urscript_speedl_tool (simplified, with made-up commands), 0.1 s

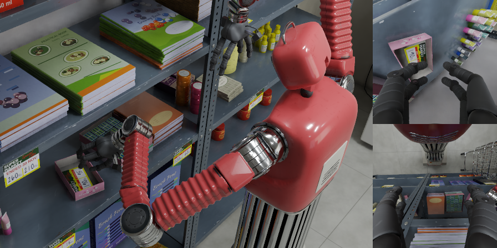R 218 937 1439, 0 100 0, -65 0 -76, 126, tips 18 -74 147, 18 74 147, -18 74 147, -18 -74 147. L -229 1279 1291, -70 71 5, -67 -62 -41, 31, tips 18 24 146, 18 -23 146, -18 -23 146, -18 23 146. Camera 2294, 5 64 76, 100 -8 0

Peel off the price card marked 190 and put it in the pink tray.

right: speedl(in_tool([0.000, 0.000, 0.000, 0.00, 0.00, 0.00]), a=5)
right: rq_move(0)
right: set_thumb([0.000, 0.000, 0.000])
right: set_index([0.000, 0.000, 0.000])
right: set_middle([0.000, 0.000, 0.000])
right: set_ring([0.000, 0.000, 0.000])
left: speedl(in_tool([0.170, 0.113, -0.153, 0.18, -0.04, -0.09]), a=5)
left: rq_move(184)
left: set_thumb([0.000, 0.010, 0.000])
left: set_index([0.000, 0.000, 0.000])
left: set_middle([0.000, 0.000, 0.000])
left: set_ring([0.000, 0.011, 0.000])
